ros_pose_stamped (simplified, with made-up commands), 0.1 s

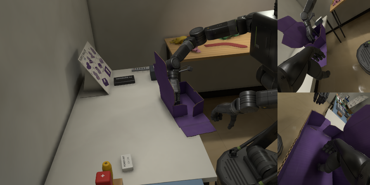R 517 -28 817, 1 0 -100, 12 99 0, 51, tips 15 13 124, 21 80 125, 4 78 125, -12 80 121, -27 82 109. L 348 273 859, 7 -15 -99, -38 91 -16, 50, tips 15 -14 124, 21 -79 125, 4 -79 126, -12 -80 122, -28 -82 110. Base. Camera 725 1232 1546, 0 -89 -45, -99 5 -10
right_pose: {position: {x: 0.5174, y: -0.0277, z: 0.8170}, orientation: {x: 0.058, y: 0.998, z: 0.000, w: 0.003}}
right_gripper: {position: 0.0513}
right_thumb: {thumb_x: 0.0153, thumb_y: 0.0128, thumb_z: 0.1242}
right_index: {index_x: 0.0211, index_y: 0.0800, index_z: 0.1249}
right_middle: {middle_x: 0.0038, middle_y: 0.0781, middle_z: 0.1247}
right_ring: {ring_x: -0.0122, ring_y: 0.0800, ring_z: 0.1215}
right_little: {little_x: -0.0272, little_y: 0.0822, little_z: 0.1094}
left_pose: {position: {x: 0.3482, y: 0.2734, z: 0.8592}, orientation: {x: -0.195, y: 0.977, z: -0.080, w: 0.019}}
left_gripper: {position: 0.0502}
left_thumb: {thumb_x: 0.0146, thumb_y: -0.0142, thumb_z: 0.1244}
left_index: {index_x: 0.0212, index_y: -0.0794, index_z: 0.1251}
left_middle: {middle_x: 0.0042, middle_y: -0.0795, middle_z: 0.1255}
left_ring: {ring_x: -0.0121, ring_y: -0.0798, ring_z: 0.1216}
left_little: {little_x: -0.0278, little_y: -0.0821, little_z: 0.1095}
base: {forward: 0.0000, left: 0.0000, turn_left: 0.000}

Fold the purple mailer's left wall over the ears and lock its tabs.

right_pose: {position: {x: 0.5147, y: -0.0301, z: 0.8040}, orientation: {x: 0.057, y: 0.998, z: 0.000, w: 0.001}}
right_gripper: {position: 0.0363}
right_thumb: {thumb_x: 0.0155, thumb_y: 0.0196, thumb_z: 0.1241}
right_index: {index_x: 0.0210, index_y: 0.0768, index_z: 0.1251}
right_middle: {middle_x: 0.0038, middle_y: 0.0781, middle_z: 0.1249}
right_ring: {ring_x: -0.0122, ring_y: 0.0802, ring_z: 0.1215}
right_little: {little_x: -0.0271, little_y: 0.0820, little_z: 0.1094}
left_pose: {position: {x: 0.3751, y: 0.2282, z: 0.8807}, orientation: {x: -0.169, y: 0.979, z: -0.112, w: 0.020}}
left_thumb: {thumb_x: 0.0147, thumb_y: -0.0143, thumb_z: 0.1244}
left_index: {index_x: 0.0213, index_y: -0.0796, index_z: 0.1251}
left_middle: {middle_x: 0.0037, middle_y: -0.0797, middle_z: 0.1249}
left_ring: {ring_x: -0.0121, ring_y: -0.0793, ring_z: 0.1212}
base: {forward: 0.0002, left: 0.0000, turn_left: 0.000}
